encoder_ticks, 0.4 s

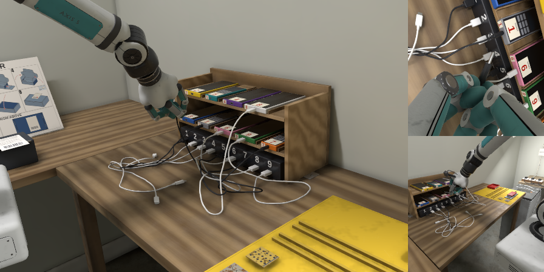R joints -7 2 124 38 25 39, 582 131 155, 50 33 -81, 47 -88 -7, 7, tips 0 -6 145, -21 7 90, 8 10 148, 15 3 115, 9 -7 117. Torso joints 549. Base. Camera 165 -793 459, 45 83 -34, 86 -50 -7
1969,2069,3462,2482,2336,2495,7,0,-6,145,-21,7,90,8,10,148,15,3,115,9,-7,117,549,0,0,2048

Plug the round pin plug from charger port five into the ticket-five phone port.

1898,2074,3417,2132,2304,3021,0,0,-4,143,-20,7,93,6,6,146,14,-2,111,12,-3,112,549,0,0,2048
